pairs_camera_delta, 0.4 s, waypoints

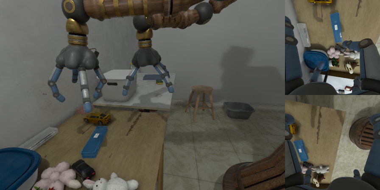R 31 -42 686, 11 91 40, 64 24 -73, 195, tips 0 -137 159, 137 0 162, 0 137 162, -137 0 162. L -233 3 528, -12 93 35, 85 -8 52, 95, tips 0 57 179, 145 0 158, 0 -58 179, -145 0 158. Camera 433, -4 -94 -35

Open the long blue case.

R: position x=+5 y=+97 z=+35 thumb thumb_x=+0 thumb_y=+0 thumb_z=+0 index index_x=+1 index_y=+0 index_z=-1 middle middle_x=+0 middle_y=+1 middle_z=-1 ring ring_x=-1 ring_y=+0 ring_z=-1 | L: position x=+5 y=+96 z=+36 rotation rx=+0.0 ry=+0.0 rz=+0.1 grip=+1 thumb thumb_x=+0 thumb_y=+0 thumb_z=+0 index index_x=+2 index_y=+0 index_z=-1 middle middle_x=+0 middle_y=-1 middle_z=+0 ring ring_x=-2 ring_y=+0 ring_z=-1
